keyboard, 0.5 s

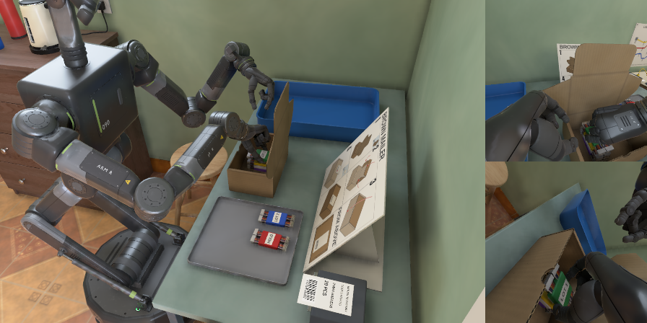R 25 773 977, 46 87 -15, 30 0 95, 27, tips 14 18 124, 15 75 125, 6 45 63, -10 43 56, -22 41 51. L 27 659 1094, -10 74 -67, -95 14 29, 15, tips 15 -26 125, 15 -68 125, 6 -44 74, -10 -40 66, -21 -39 60. Base. Camera 1617, -3 63 77, 100 5 0

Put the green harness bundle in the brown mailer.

R> f8 z3 thumb -2 -25 5 index -3 24 5 L> x1
